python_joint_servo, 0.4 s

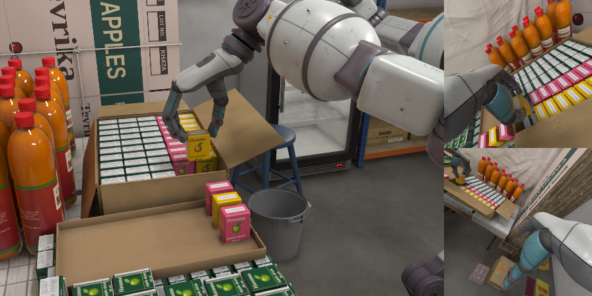R joints -25 79 107 119 96 -98 19, 451 -559 427, 0 0 -100, 100 0 0, 119, tips 21 -14 152, 30 130 154, 6 130 155. L joints 131 22 -82 96 60 -88 73, 812 -74 273, 3 0 -100, -100 0 -3, 42, tips 22 -27 153, 34 -89 154, 9 -89 155. Torso joints 314. Base. Camera 992 775 622, -24 -88 -41, -96 26 0
right.servo_j([-0.437, 1.378, 1.864, 2.081, 1.679, -1.716, 0.329])
right.gripper.move(0.119)
right.move_thumb(0.021, -0.014, 0.152)
right.move_index(0.030, 0.130, 0.154)
right.move_middle(0.006, 0.130, 0.155)
left.servo_j([2.287, 0.389, -1.439, 1.683, 1.053, -1.534, 1.268])
left.gripper.move(0.042)
left.move_thumb(0.022, -0.027, 0.153)
left.move_index(0.034, -0.089, 0.154)
left.move_middle(0.009, -0.089, 0.155)
torso.move(0.314)
base.move(0.000, 0.000, 0.000)

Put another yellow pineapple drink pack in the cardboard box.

left.servo_j([2.245, 0.397, -1.479, 1.709, 1.007, -1.496, 1.302])
left.gripper.move(0.027)
left.move_thumb(0.022, -0.036, 0.151)
left.move_index(0.034, -0.085, 0.154)
left.move_middle(0.009, -0.084, 0.153)
